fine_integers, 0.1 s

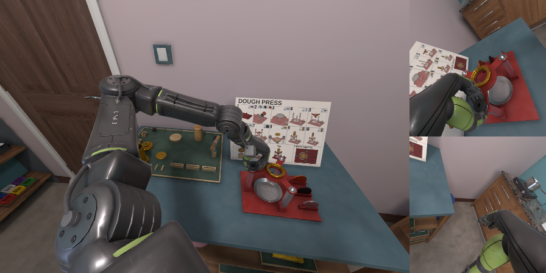R 423 -295 251, 0 0 -100, 100 0 0, 96, tips 15 -12 123, 21 106 124, 4 106 125, -13 107 122, -28 104 102. L 441 244 152, 0 1 -100, -89 45 1, 19, tips 16 -30 124, 24 -64 125, 7 -63 125, -10 -42 56, -22 -41 51. Base. Head 51 38. Camera 77 67 574, 50 61 -62, 77 -63 0
42283,-29485,25116,-22203,-22198,8,9600,1495,-1202,12307,2111,10564,12424,395,10633,12533,-1254,10668,12163,-2815,10435,10223,44066,24443,15242,-16510,26697,150,1864,1582,-2996,12412,2416,-6389,12548,657,-6330,12472,-975,-4210,5597,-2171,-4104,5117,0,0,0,8863,6647

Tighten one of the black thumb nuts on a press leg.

42272,-29484,25118,-22197,-22190,1,9600,1492,-1200,12307,2112,10562,12425,393,10631,12533,-1256,10666,12164,-2816,10434,10224,44150,24546,15340,-12476,28868,47,370,1666,-4450,11998,2255,-5399,12249,633,-5810,12263,-984,-4230,5565,-2130,-4095,5151,-21,16,1,8860,6647
